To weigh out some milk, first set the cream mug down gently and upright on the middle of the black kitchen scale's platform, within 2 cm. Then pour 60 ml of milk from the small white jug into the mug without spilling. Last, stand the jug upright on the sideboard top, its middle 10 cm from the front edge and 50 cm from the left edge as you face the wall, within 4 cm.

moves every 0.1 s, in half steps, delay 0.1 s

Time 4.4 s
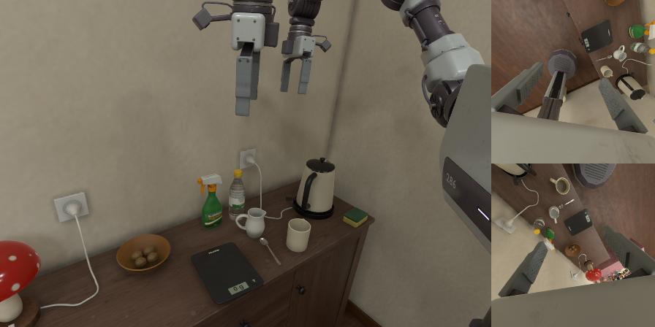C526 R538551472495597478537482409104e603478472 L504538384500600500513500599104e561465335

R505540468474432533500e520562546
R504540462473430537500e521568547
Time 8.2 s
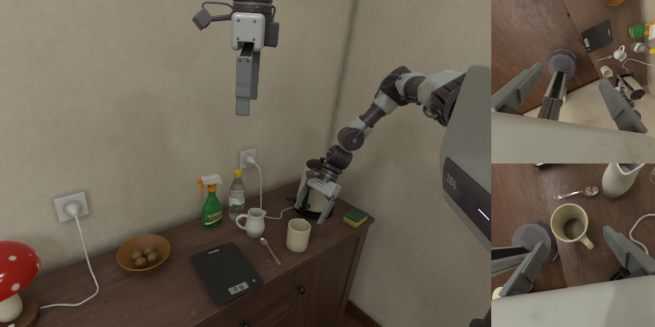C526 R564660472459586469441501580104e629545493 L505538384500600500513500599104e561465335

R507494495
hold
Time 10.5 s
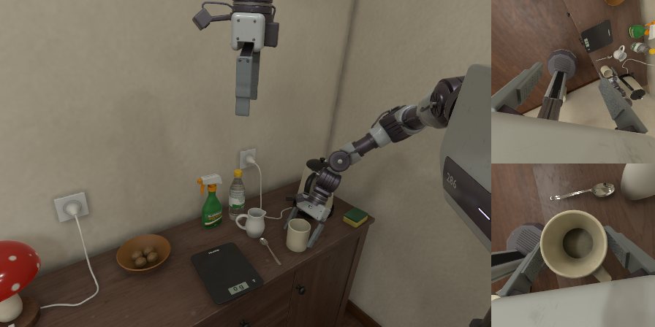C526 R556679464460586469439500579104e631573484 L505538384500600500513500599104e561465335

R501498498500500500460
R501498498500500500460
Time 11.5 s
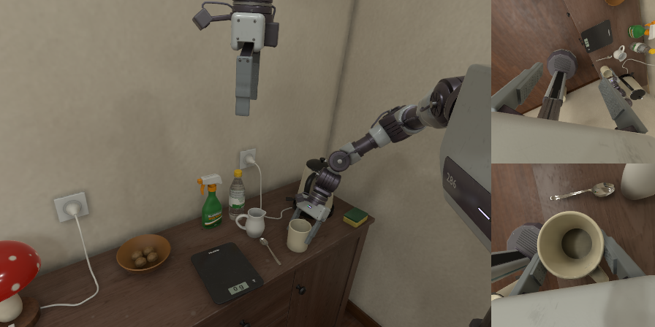C526 R557679464460586469439501579077e631573484 L504538384500600500513500599104e561465335

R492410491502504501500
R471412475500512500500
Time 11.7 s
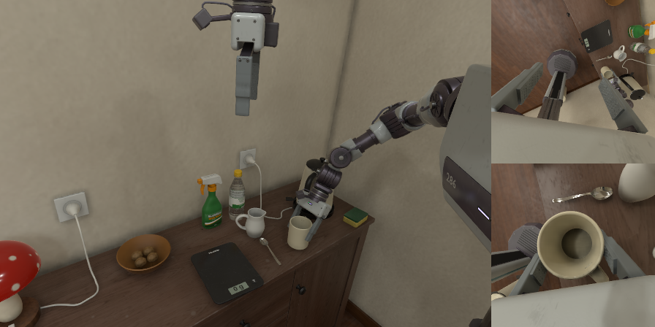C526 R556674464460586469440500580078e631569486 L504538384500600500513500599104e561465335

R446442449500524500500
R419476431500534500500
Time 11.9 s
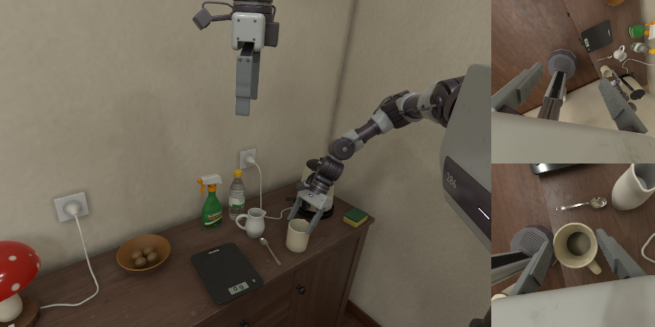C526 R554665463459586471442500581079e631561489 L505538384500600500513500599104e561465335

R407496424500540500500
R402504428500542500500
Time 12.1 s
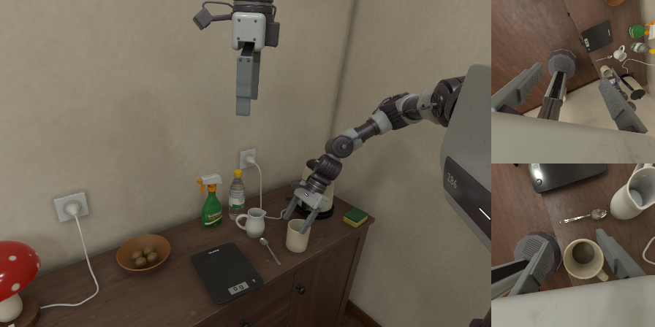C526 R547662456456586475451500587079e630566487 L505538384500600500513500599104e561465335

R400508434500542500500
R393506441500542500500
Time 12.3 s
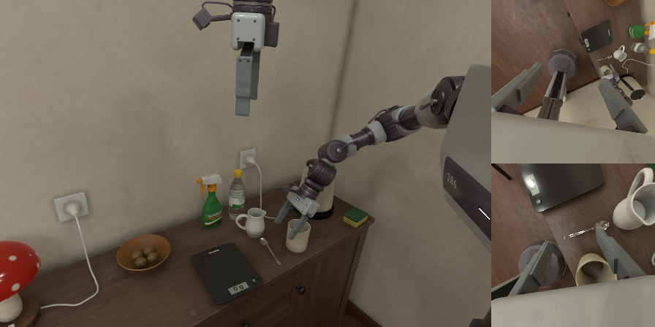C526 R538663450453586481463500593079e626576483 L504538384500600500513500599104e561465335

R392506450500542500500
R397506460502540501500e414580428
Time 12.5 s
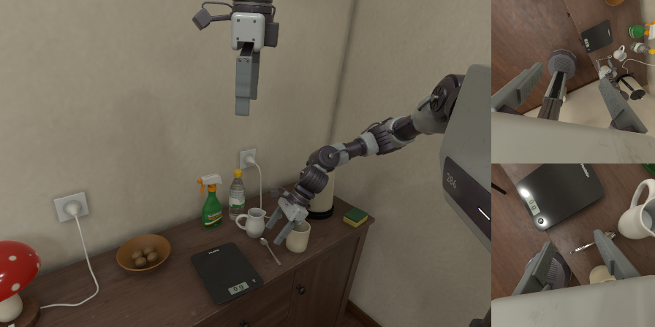C526 R528664444451586488477500597068e619586477 L504538384500600500513500599104e561465335

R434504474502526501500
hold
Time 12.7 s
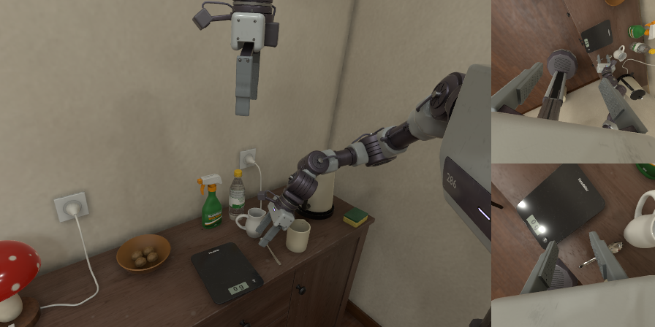C526 R517664440450586495490500599056e610594471 L504538384500600500513500599104e561465335

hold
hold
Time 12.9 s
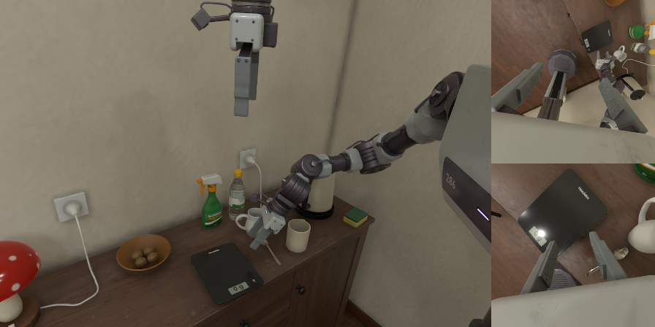C526 R513665439450586498495500600056e608597468 L504538383500600500513500599104e561465335

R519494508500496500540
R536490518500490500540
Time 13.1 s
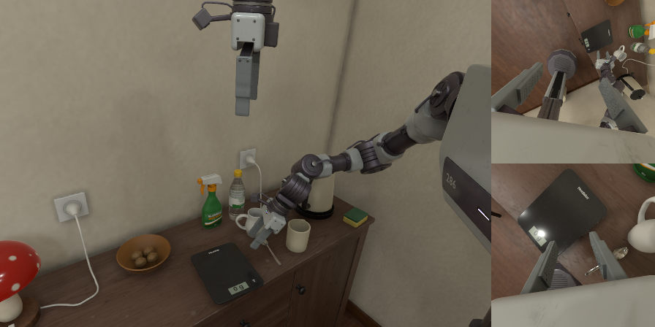C526 R514665439449586497495500600056e608597468 L505538384500600500513500599104e561465335

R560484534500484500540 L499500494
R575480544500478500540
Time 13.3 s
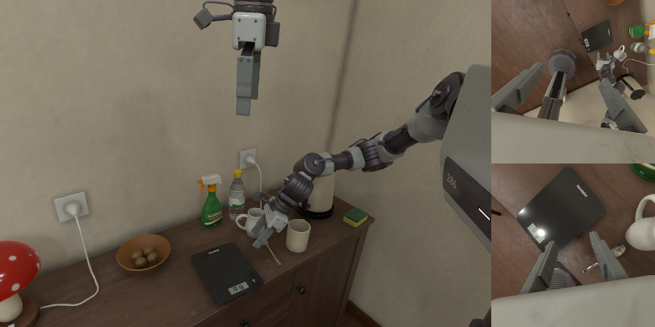C526 R517664440450586496492500600060e610595470 L505538384500600500513500599104e561465335

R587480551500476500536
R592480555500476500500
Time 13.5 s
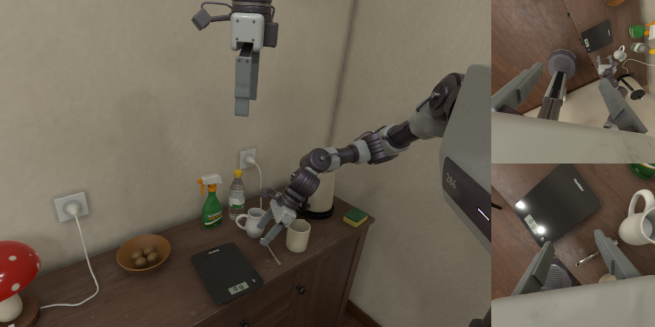C526 R523662445450586493486500599077e616589475 L504538384500600500513500599104e561465335

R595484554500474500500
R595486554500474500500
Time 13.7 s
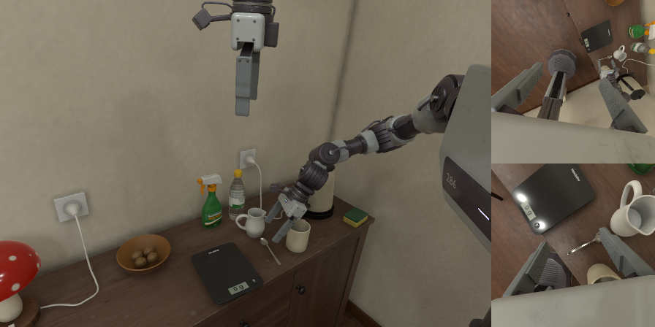C526 R532661450451586489478500598095e623580481 L505538384500600500513500599104e561465335

R595490554499474502500
R595492554500474500500
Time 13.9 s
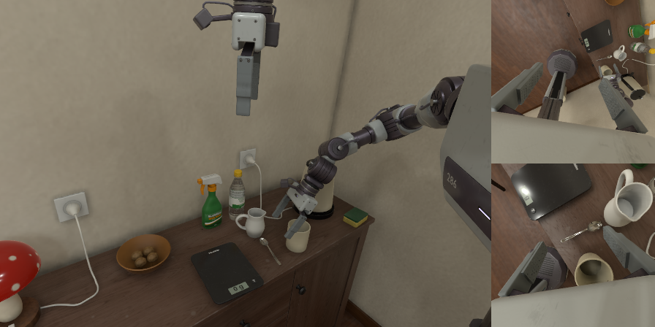C526 R541659456452586485470500595104e629570486 L505538384500600500513500599104e561465335

R594494556500474500500
R587496551500476500500
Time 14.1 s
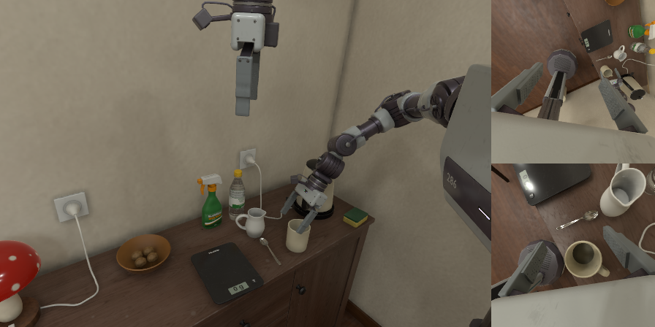C526 R550659461453586480461500592104e632559489 L504538384500600500513500599104e561465335

R573498543500480500500
R558498530500486500500
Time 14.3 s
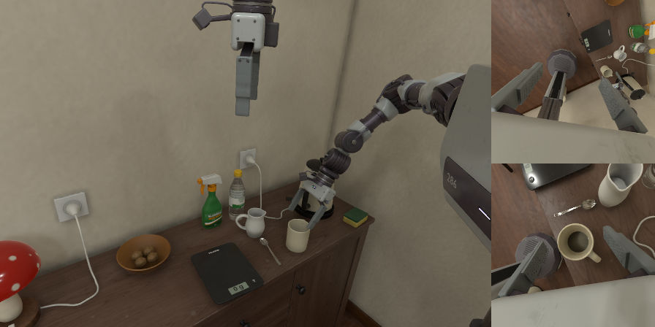C526 R558658466455586476454500589104e630548492 L505538384500600500513500599104e561465335

R535496517502492501500
hold
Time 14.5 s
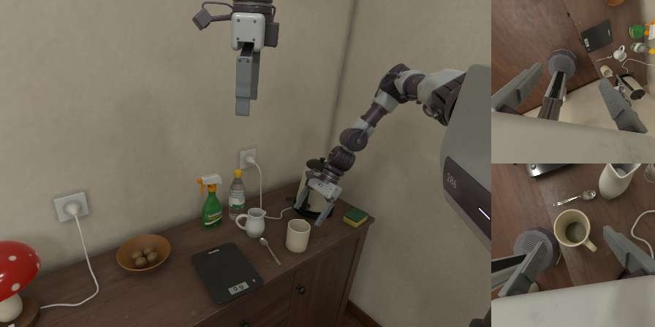C526 R564658470456586474449500586104e627542493 L504538384500600500513500599104e561465335

hold
hold
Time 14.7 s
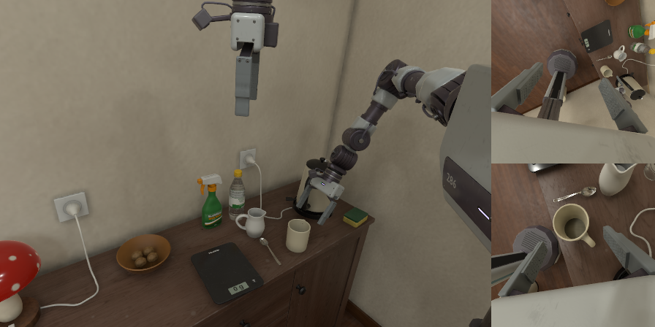C526 R565658471457586474448500585104e625539493 L504538384500600500513500599104e561465335

R495518493500500500500
R487542487500498500500
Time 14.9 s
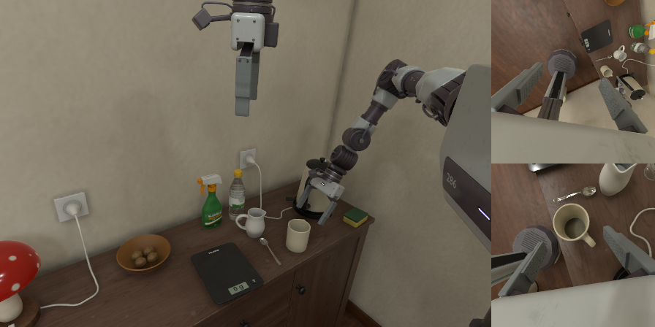C526 R565658471456586474448500585104e625539493 L504538384500600500513500599104e561465335

R476566479
R468574472500498500500
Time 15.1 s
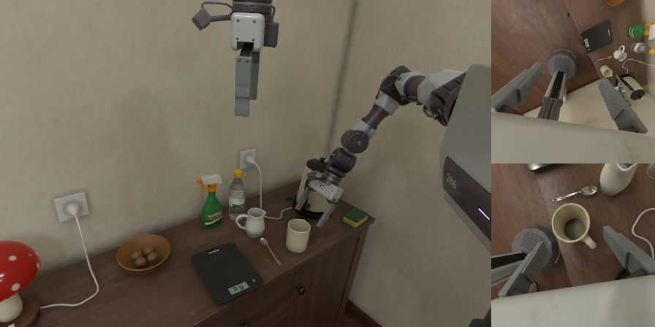C526 R564662470457586473448500585104e631547492 L504538383500600500513500599104e561465335

R467570471500498500500
R471558475
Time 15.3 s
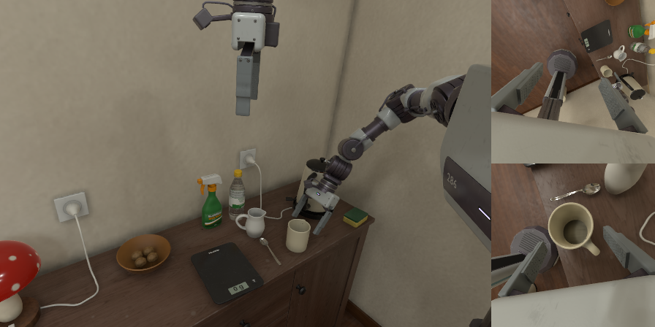C526 R561669468457586473447500585104e635561488 L505538384500600500513500599104e561465335

R480540484
R489522489
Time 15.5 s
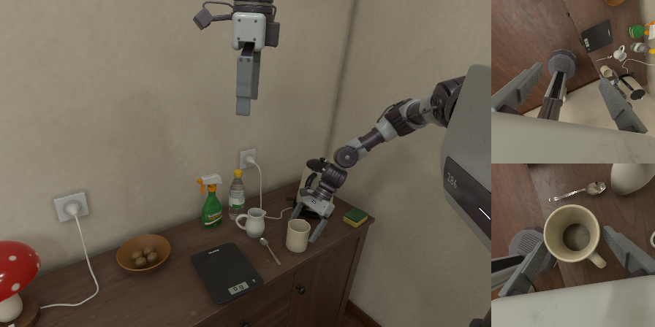C526 R558676465457586472446500584104e634570485 L505538384500600500513500599104e561465335

R497508495
hold
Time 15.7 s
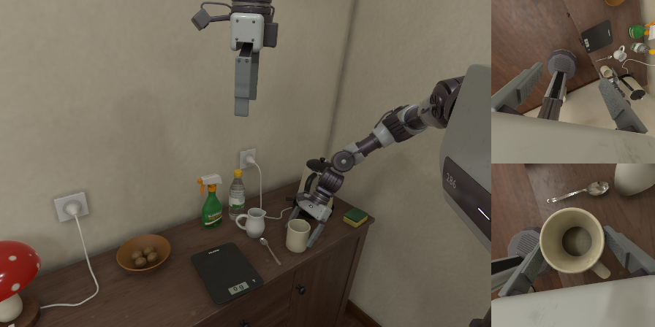C526 R556678464457586472446500584104e633573483 L504538383500600500513500599104e561465335

hold
hold
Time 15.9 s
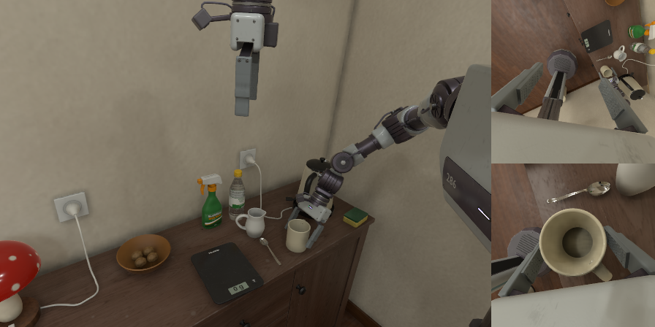C526 R556679464457586473446500584104e633574483 L504538384500600500513500599104e561465335

hold
R501498498500500500460
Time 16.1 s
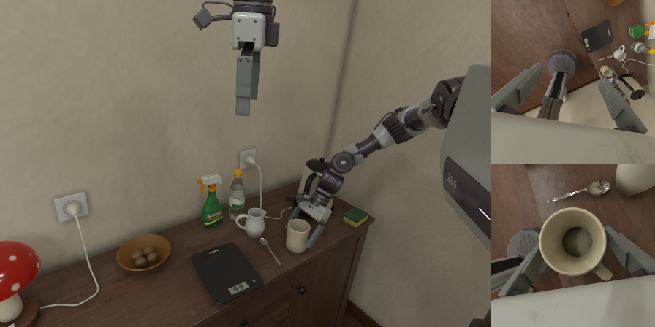C526 R556679464457586473446500584104e633574483 L505538384500600500513500599104e561465335

R501498498500500500460
R502498497500500500460
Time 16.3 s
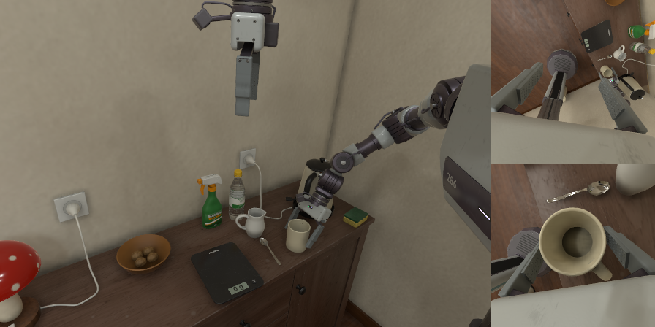C526 R556679464457586473446500584104e633574483 L504538384500600500513500599104e561465335

R502498497500500500460
R502498497500500500466
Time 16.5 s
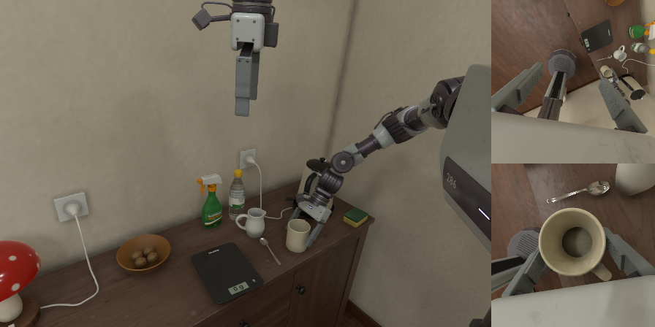C526 R556679464457586473446500584090e633574483 L504538384500600500513500599104e561465335

hold
hold
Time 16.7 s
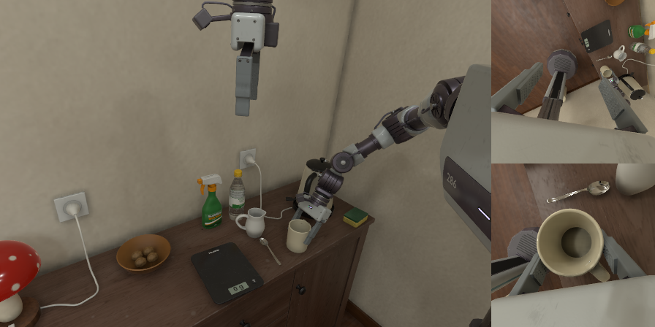C526 R556679464457586472446500584078e633574483 L505538384500600500513500599104e561465335

hold
R503486500
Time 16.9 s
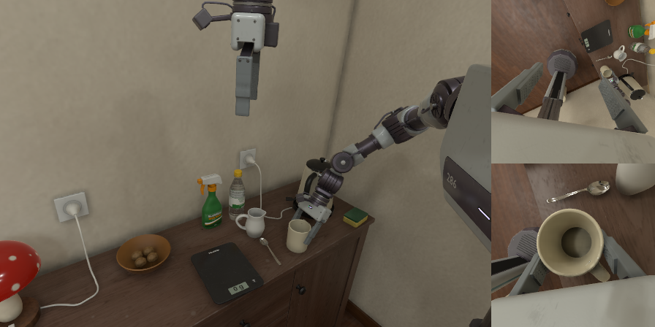C526 R556679464457586472446500584078e633574483 L504538384500600500513500599104e561465335

R503464500
R497434498e504452521
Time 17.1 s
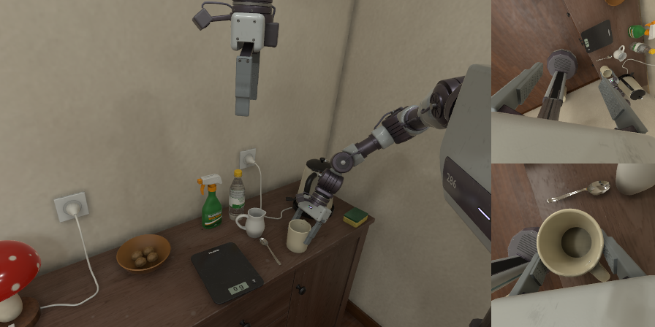C526 R557679464457586472446501584078e633574483 L504538384500600500513500599104e561465335

R492408491500504500500
R473412473500512500500
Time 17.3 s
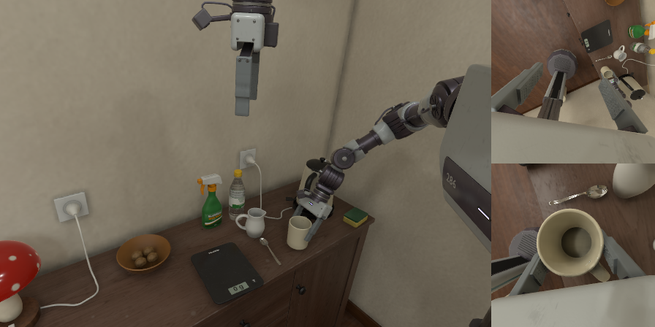C526 R556674464457586473447500584078e634569485 L504538384500600500513500599104e561465335

R446440449500522500500
R420476430499532502500
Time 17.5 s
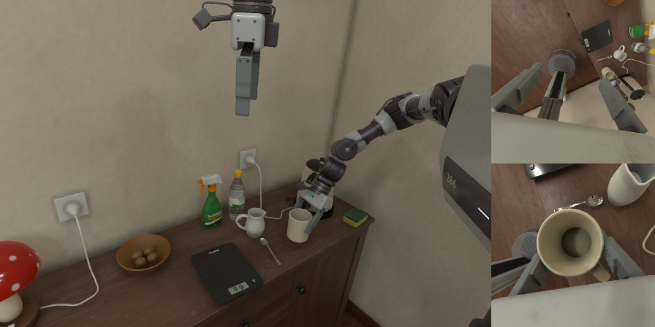C526 R554665463457586474449500586078e633562488 L505538384500600500513500599104e561465335

R407496424500536503500
R403504429499536502500
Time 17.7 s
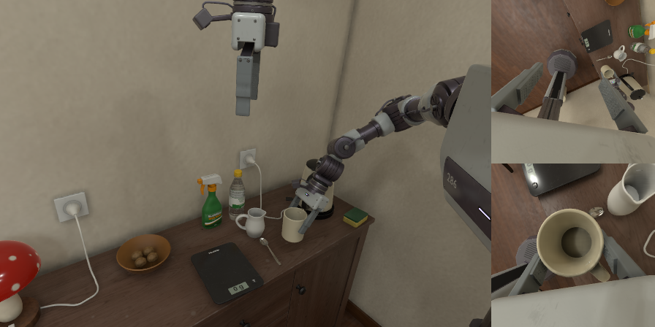C526 R547662457454586479458500591078e632568486 L505538384500600500513500599104e561465335

R400504434500538500500
R395504443500538500500
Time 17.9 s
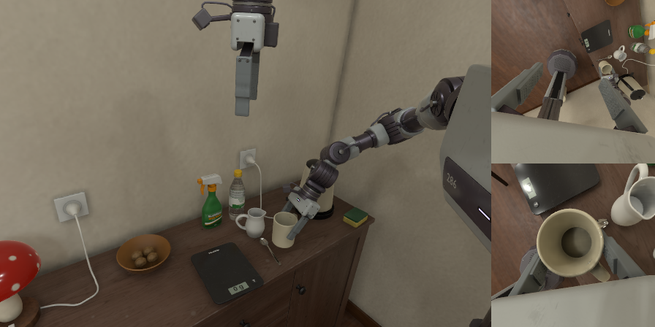C526 R538663450452586484469500595078e628578482 L504538384500600500513500599104e561465335

R391504447502538501500
R388504455500538503500
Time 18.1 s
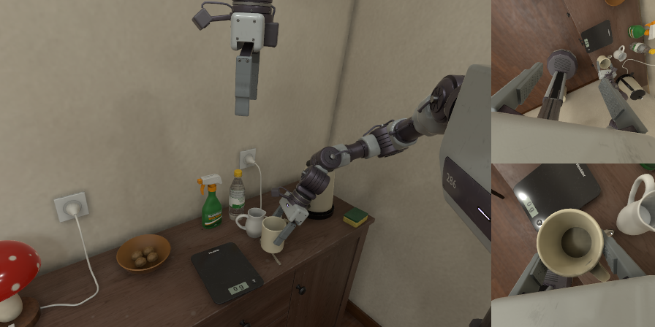C526 R528664444450586491482500598078e620588476 L504538384500600500513500599104e561465335

R389504461499538502500e401568419
R388504465500538500500
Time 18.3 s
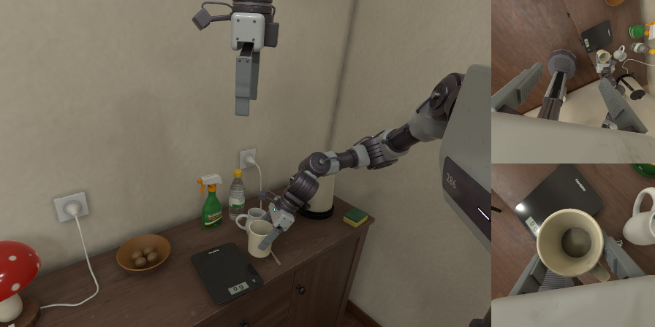C526 R517665440449586497494500600078e611596469 L504538384500600500513500599104e561465335

R392504469500536500500
R403502474502532501500
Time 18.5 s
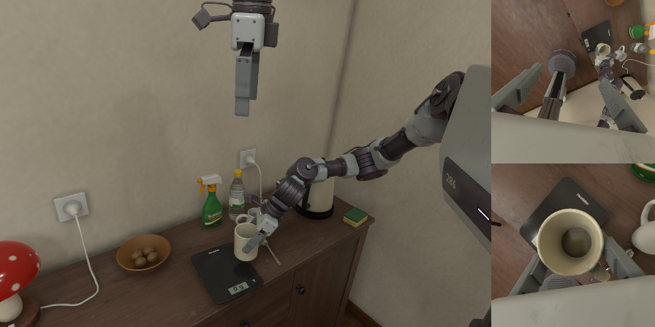C526 R506665437449586503507500600078e602601461 L504538384500600500513500599104e561465335

R421502481500526500500
R450500489500518500500
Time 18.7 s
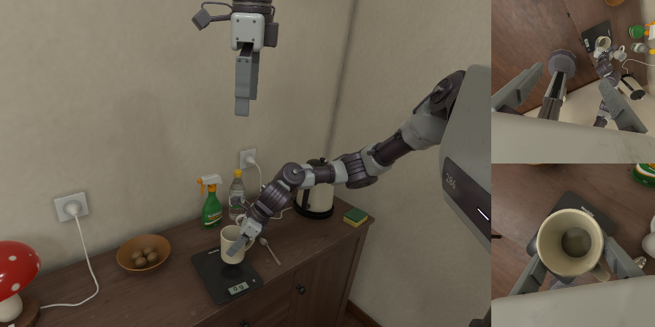C526 R496666434450586509518500598078e592604454 L504538384500600500513500599104e561465335

R478498495
R497496500
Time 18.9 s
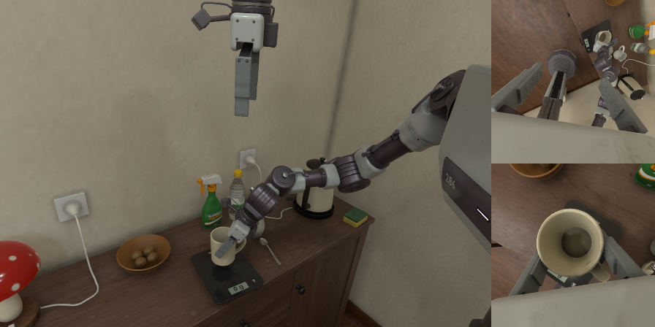C526 R489666433451586512525500597078e586604450 L504538384500600500513500599104e561465335

hold
hold
